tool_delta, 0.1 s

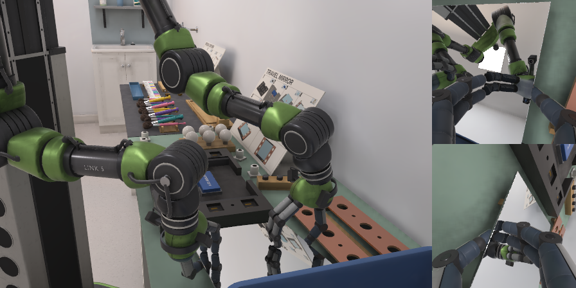R -5 454 572, 31 76 56, 36 -64 67, 11, tips 0 -20 144, 12 6 143, -12 10 145. L 165 454 615, -32 94 -10, 90 34 27, 58, tips 0 42 147, 12 -33 147, -12 -33 147. Base. Camera 505, 1 37 93, 100 -3 0

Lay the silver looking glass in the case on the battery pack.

R527537499501500499489t500510497i500500501m500493498 L538488479500500500485t500490498i500502500m500502500 B500500500
